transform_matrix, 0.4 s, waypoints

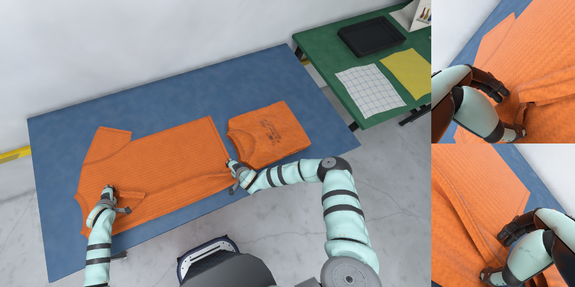R 461 -236 827, 6 -1 -100, 100 -1 6, 44, tips 12 11 104, 18 67 105, 3 67 105. L 549 268 832, 7 0 -100, -100 0 -7, 44, tips 12 -11 104, 18 -67 105, 3 -68 105. Base. Camera 234 8 1821, 35 -22 -91, -40 -91 6
right matrix: 0.008 0.998 0.055 0.461 1.000 -0.007 -0.007 -0.236 -0.006 0.055 -0.998 0.827; gripper: 0.044; thumb: 0.012 0.011 0.104; index: 0.018 0.067 0.105; middle: 0.003 0.067 0.105
left matrix: -0.001 -0.998 0.069 0.549 -1.000 0.000 -0.002 0.268 0.002 -0.069 -0.998 0.832; gripper: 0.044; thumb: 0.012 -0.011 0.104; index: 0.018 -0.067 0.105; middle: 0.003 -0.068 0.105
base: 0.000 0.000 0.000

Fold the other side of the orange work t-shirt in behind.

right matrix: 0.009 0.968 0.250 0.566 1.000 -0.009 -0.003 -0.236 -0.001 0.250 -0.968 0.838
left matrix: 0.001 -0.900 0.437 0.667 -1.000 -0.002 -0.002 0.264 0.003 -0.437 -0.900 0.844; middle: 0.003 -0.067 0.105
